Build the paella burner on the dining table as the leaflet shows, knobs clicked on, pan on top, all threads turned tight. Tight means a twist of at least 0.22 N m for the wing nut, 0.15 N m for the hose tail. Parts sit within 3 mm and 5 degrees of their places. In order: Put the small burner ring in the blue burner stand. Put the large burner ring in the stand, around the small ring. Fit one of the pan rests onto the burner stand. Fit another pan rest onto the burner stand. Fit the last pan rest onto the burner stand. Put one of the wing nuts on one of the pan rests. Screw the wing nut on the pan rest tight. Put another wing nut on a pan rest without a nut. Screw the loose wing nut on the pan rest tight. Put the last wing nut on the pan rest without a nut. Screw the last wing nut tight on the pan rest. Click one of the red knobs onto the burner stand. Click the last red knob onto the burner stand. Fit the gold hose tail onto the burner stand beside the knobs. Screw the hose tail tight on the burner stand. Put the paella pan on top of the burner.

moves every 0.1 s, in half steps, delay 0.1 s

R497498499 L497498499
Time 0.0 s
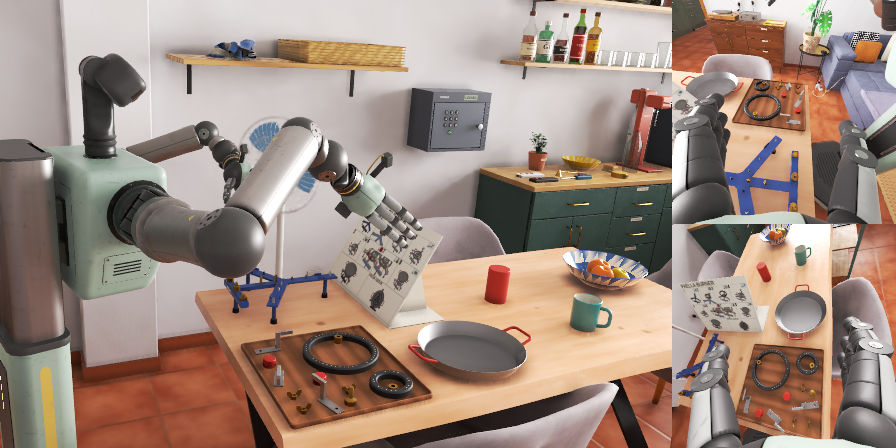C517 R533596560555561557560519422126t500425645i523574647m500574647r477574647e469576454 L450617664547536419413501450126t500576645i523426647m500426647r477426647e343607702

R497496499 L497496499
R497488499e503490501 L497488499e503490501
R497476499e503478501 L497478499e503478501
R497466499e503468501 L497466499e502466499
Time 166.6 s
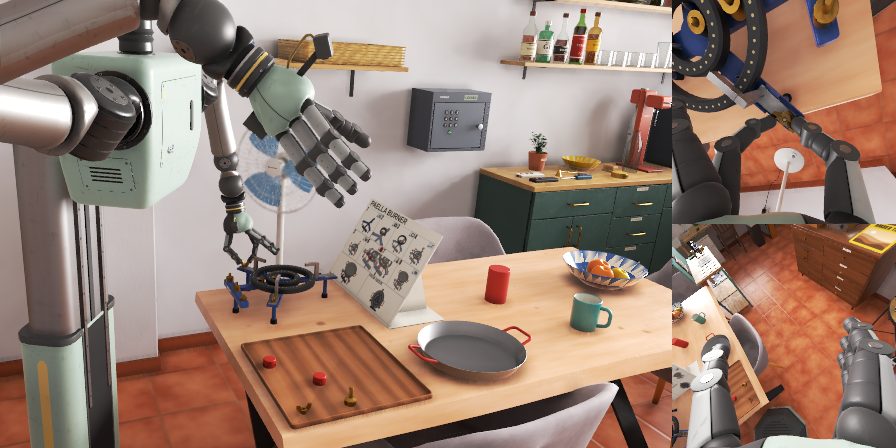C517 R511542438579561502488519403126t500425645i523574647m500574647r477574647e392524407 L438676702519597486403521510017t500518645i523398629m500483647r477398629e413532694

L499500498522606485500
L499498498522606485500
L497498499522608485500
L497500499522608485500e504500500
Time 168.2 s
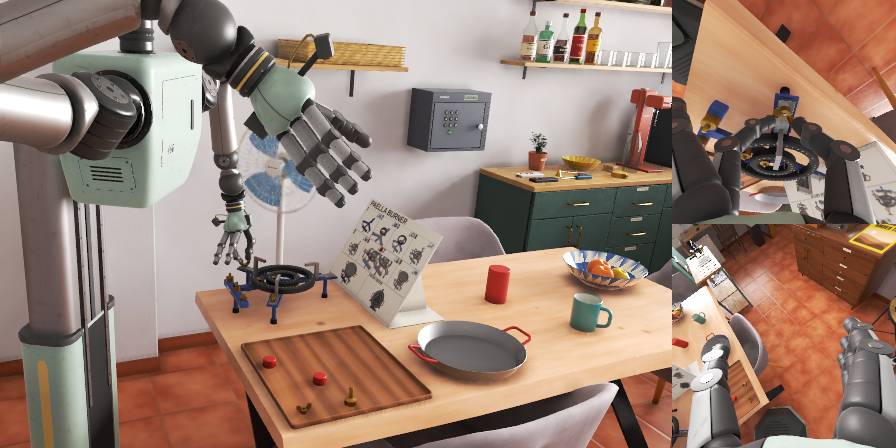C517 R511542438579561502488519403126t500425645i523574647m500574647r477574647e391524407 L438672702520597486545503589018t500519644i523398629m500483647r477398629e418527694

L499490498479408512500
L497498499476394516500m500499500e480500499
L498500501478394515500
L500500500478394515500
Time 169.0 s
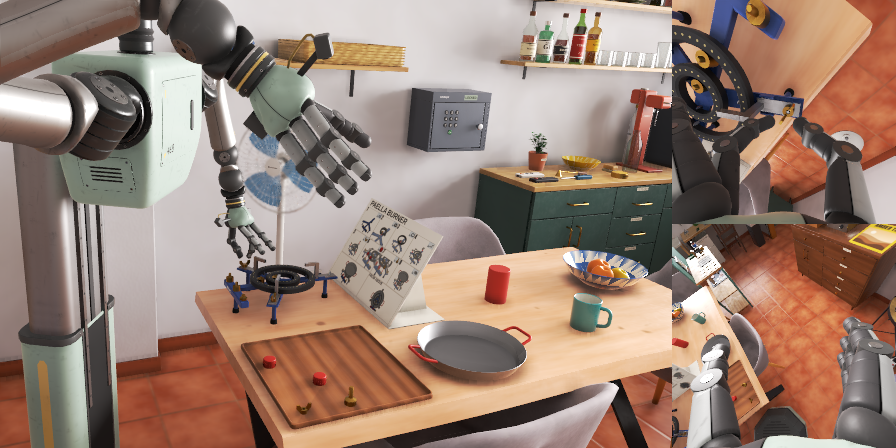C517 R511542438579561502488519403126t500425645i523574647m500574647r477574647e392524407 L438671702520597487416524549020t500520645i523398629m500482647r477398629e412527694

L499498498476394516500t500499500m500502500
L499500498476394516500t500498500m500504499
L496500501478392515500t500491497i500504503m500515494r500504503
L498498501478392515500t500499500i500499500m500501500r500499500e473508497
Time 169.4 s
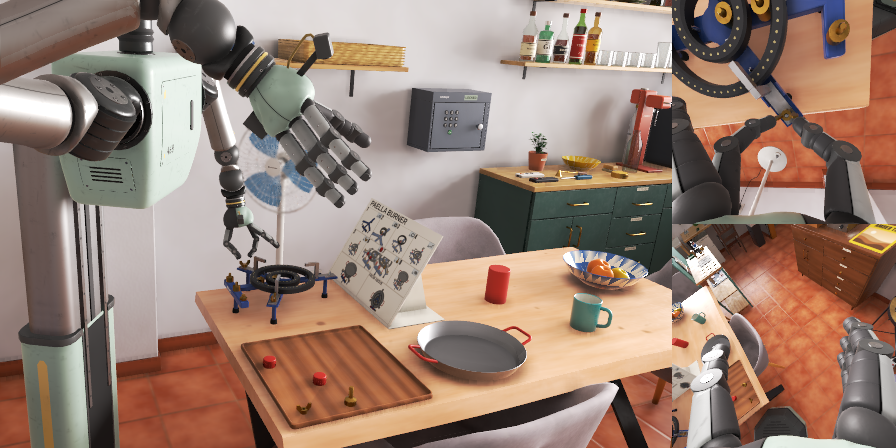C517 R511542438579561502488519403126t500425645i523574647m500574647r477574647e392524407 L439671701519597486406514470016t500519645i523398629m500485646r477398629e408528693

L497498499478392515500t500494498i500502502m500509497r500502502
L497498499478392515500t500502502i500498498m500493503r500498498
L497502499480406514500t500502501
L500516500490456506500
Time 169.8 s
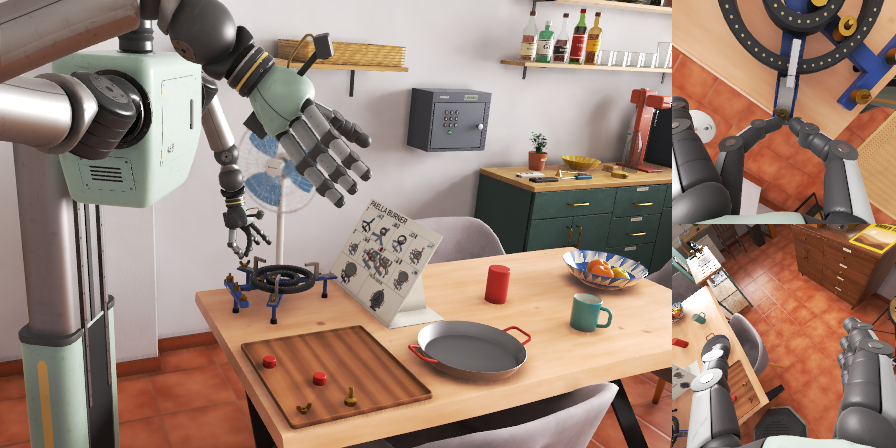C517 R511542438579561502488519403126t500425645i523574647m500574647r477574647e391524407 L438671702520597486456496410009t500515644i523399630m500489645r477399630e402530693

L500530500503512497500m500497501
L500524500514562491500
L500508500521594488500
L498500501522604485500e518494502
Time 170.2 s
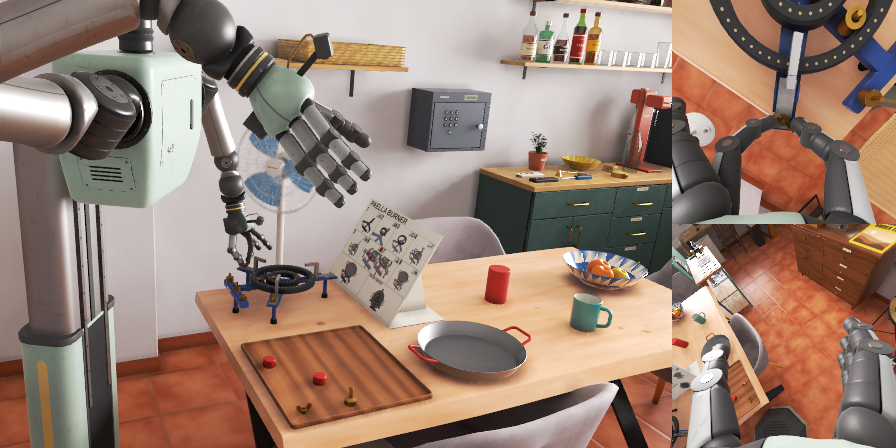C517 R511542438579561502488519403126t500425645i523574647m500574647r477574647e391524407 L439676701520597486440500420016t500518645i523398629m500484647r477398629e406533694

L498500501522606485500
L498500501524608484500
L498500501524608484500
L500500500522608485500
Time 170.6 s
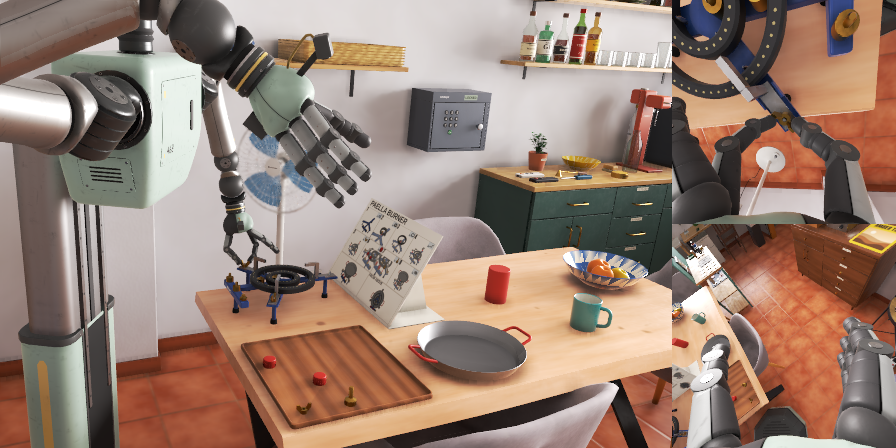C517 R511542438579561502488519403126t500425645i523574647m500574647r477574647e392524407 L438676701519597487402518489017t500518645i523398629m500483647r477398629e410532694

L500500500522606485500
L497498499521608483500m500501499
L499498498522606485500e504500500
L499500498522606485500m500502499
